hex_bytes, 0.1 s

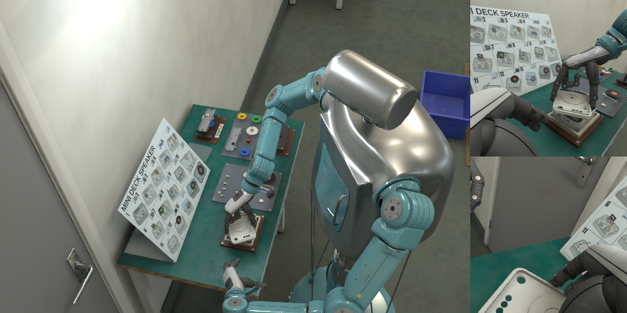R -70 1475 987, 9 94 -33, -96 0 -27, 55, tips 15 -1 125, 15 93 127, 6 45 62. L -39 1429 786, 53 67 52, 70 0 -71, 96, tips 15 12 123, 21 -106 124, 4 -106 125. Base. Camera 2367, -4 75 66, 100 6 0

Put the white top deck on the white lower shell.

7C67EA7CD7B08058DB969800800800800800800800800800800800800800800800000800800800800800800800800800800800800
